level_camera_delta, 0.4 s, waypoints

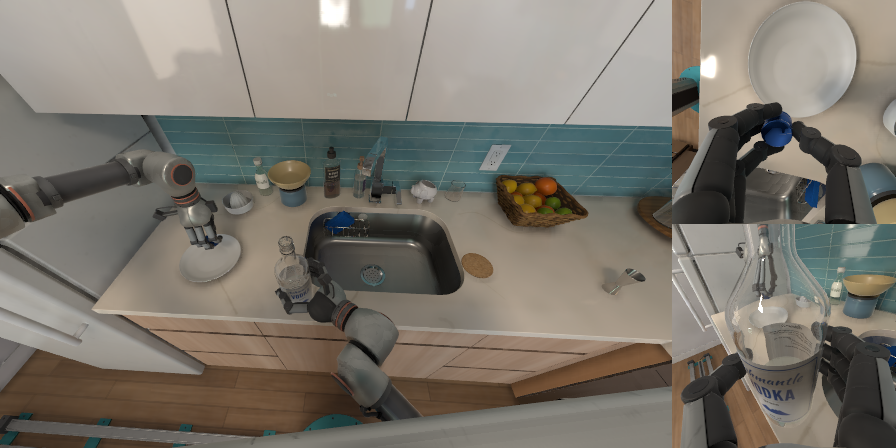R -102 518 293, -76 19 63, 64 0 77, 73, tips 0 -46 144, 23 42 146, 0 44 146, -23 43 146. L -375 533 447, 1 100 0, -21 0 98, 27, tips 0 16 144, 23 -11 144, 0 -28 147, -23 -5 141. Base. Camera 674, 0 73 69, 100 0 0

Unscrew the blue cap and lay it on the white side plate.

R500499499500500500485t500535493i500481497m500479497r500479497 L461552521501526500485t500478490i500503499m500533487r500501499 B500500500
